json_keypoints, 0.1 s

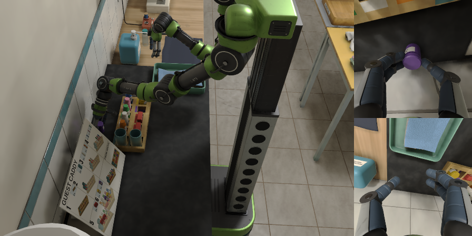R 425 -385 201, 16 6 -98, -35 94 0, 54, tips 0 -36 145, 12 35 147, -12 35 147. L 656 37 58, 17 -4 -98, 26 97 0, 31, tips 0 24 145, 12 -24 147, -12 -24 147. Base. Camera 234 1195 1416, 2 -67 -74, -100 -5 2
{"right": {"points": [405.5, -393.2, 319.4, 438.1, -420.4, 201.2, 412.0, -350.6, 201.4], "thumb": [0.0, -36.4, 145.3], "index": [11.5, 35.1, 146.7], "middle": [-11.5, 35.2, 146.7]}, "left": {"points": [636.0, 42.7, 176.0, 663.1, 62.0, 58.0, 649.8, 12.7, 57.9], "thumb": [0.0, 24.2, 144.8], "index": [11.5, -24.2, 146.7], "middle": [-11.5, -23.9, 146.6]}, "base": [0.0, 0.0, 0.000]}

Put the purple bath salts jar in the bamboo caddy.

{"right": {"points": [405.4, -393.2, 319.4, 438.1, -420.6, 201.2, 411.9, -350.4, 201.4], "thumb": [0.0, -36.7, 145.4], "index": [11.5, 34.8, 146.8]}, "left": {"points": [634.3, 41.9, 191.9, 660.3, 54.0, 74.0, 650.8, 18.7, 73.9], "thumb": [0.0, 15.6, 142.8], "index": [11.5, -15.6, 144.7], "middle": [-11.5, -16.7, 145.0]}, "base": [0.1, 0.1, 0.000]}
